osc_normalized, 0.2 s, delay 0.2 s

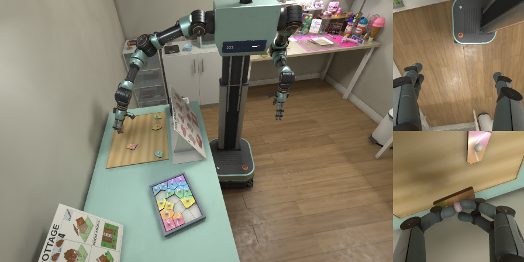R 324 -748 105, 14 -37 -92, 98 -6 18, 5, tips 0 -13 130, 12 11 132, -12 6 130. L 173 243 85, 0 -3 -100, -100 7 0, 126, tips 0 75 145, 12 -74 147, -12 -74 147. Base. Camera 1228 -217 930, -72 -5 -69, -1 100 -5

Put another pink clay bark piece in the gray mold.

[0.008, 0.008, 0.003, 0.000, 0.000, 0.000, 0.99, 0.000, 0.000, 0.000, 0.000, 0.000, 0.000, 0.000, 0.000, 0.000, 0.000, 0.000, 0.000, 0.000, 0.000, 0.000, -1.00, 0.000, 0.000, 0.000, 0.000, 0.000, 0.000, 0.000, 0.000, 0.000, 0.000, 0.000, 0.000]
